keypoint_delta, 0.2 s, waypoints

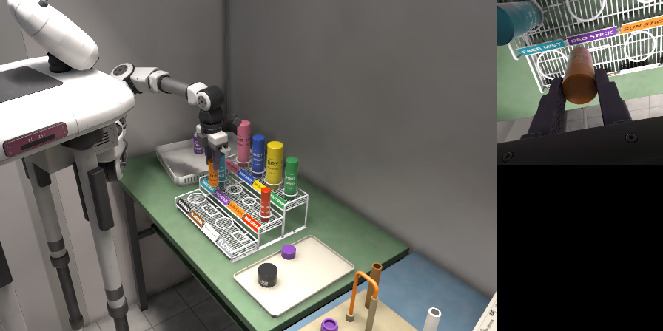R -108 761 1308, 1 100 1, 59 0 -81, 31. Base. Camera 958, 0 51 86, 100 -1 0

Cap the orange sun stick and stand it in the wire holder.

R548497464507500490493500509
